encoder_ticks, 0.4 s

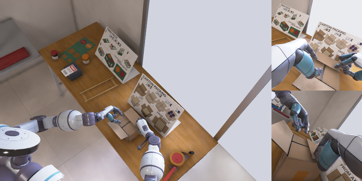R joints 107 65 -100 92 -15 28 89, 781 -276 131, 28 44 -85, 46 72 53, 0, tips 30 54 100, 26 60 154, 9 55 93. L joints 63 15 -49 115 4 -76 101, 729 -147 165, 32 -68 -66, -90 -43 1, 22, tips 22 -28 153, 22 -88 154, 9 -54 92. Torso joints 435. Base. Camera 93 -669 1828, 45 29 -84, 60 -80 5
3264,2791,913,3093,1880,2366,3060,0,30,54,100,26,60,154,9,55,93,2760,2221,1490,3353,2096,1178,3197,22,22,-28,153,22,-88,154,9,-54,92,435,0,0,2048

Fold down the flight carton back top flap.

3264,2790,913,3092,1880,2366,3059,0,30,55,100,26,57,152,9,55,93,2698,2321,1546,3463,2124,1214,3216,22,21,-29,153,22,-87,154,8,-54,93,434,0,0,2048
